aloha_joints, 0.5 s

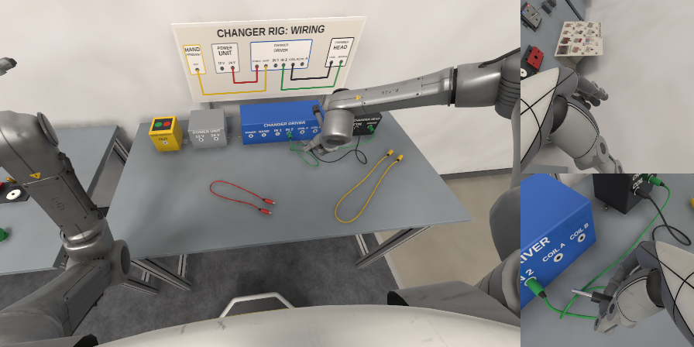R joints 80 62 -100 100 -124 54 -27, 641 -256 60, 30 48 -82, 37 -86 -36, 0, tips 18 40 121, 19 62 123, 7 48 68, -11 47 60. L joints 27 17 14 141 -17 -94 119, 557 450 440, 100 -6 5, -8 -95 31, 104, tips 9 10 133, 25 -112 135, 7 -113 135, -11 -113 131. Torso joints 757. Base. Head -7 53. Camera 129 -9 627, 60 -7 -80, -12 -99 0
[0.479, 0.299, 0.238, 2.468, -0.304, -1.637, 2.081, 1.00, 0.009, 0.010, 0.133, 0.025, -0.112, 0.135, 0.007, -0.113, 0.135, -0.011, -0.113, 0.131, 1.389, 1.090, -1.752, 1.750, -2.169, 0.941, -0.476, 0.00, 0.018, 0.040, 0.121, 0.019, 0.062, 0.123, 0.007, 0.048, 0.068, -0.011, 0.047, 0.060, 0.757, 0.000, 0.000, 0.000, -0.120, 0.923]

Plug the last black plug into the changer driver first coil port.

[0.477, 0.298, 0.238, 2.469, -0.304, -1.634, 2.082, 1.00, 0.009, 0.010, 0.133, 0.025, -0.112, 0.135, 0.007, -0.113, 0.135, -0.011, -0.113, 0.131, 1.370, 0.996, -1.705, 1.621, -2.079, 1.071, -0.225, 0.00, 0.021, 0.065, 0.110, 0.024, 0.040, 0.108, 0.007, 0.048, 0.068, -0.011, 0.047, 0.060, 0.758, 0.000, 0.000, 0.000, -0.119, 0.922]
